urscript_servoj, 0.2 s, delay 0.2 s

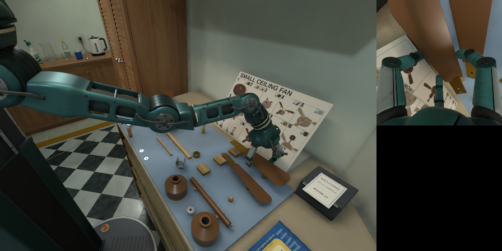R joints -11 59 37 -25 -60 -134, 727 90 66, 9 5 -99, -89 46 -5, 72, tips 0 -43 152, 41 24 153, -37 21 152. Torso joints 662. Base. Camera 441 -378 566, 3 81 -58, 100 -6 -2
servoj([-0.1920, 1.0307, 0.6409, -0.4429, -1.0495, -2.3395])
rq_move(131)
set_thumb([0.000, -0.043, 0.152])
set_index([0.041, 0.024, 0.153])
set_middle([-0.037, 0.021, 0.152])
set_torso([0.662])
set_base([0.000, 0.000, 0.0000])

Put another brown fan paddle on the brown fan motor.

servoj([-0.2575, 0.9487, 0.8303, -0.4119, -1.1648, -2.3978])
rq_move(156)
set_thumb([0.000, -0.042, 0.152])
set_index([0.034, 0.020, 0.152])
set_middle([-0.035, 0.021, 0.152])
set_base([0.000, 0.000, 0.0002])
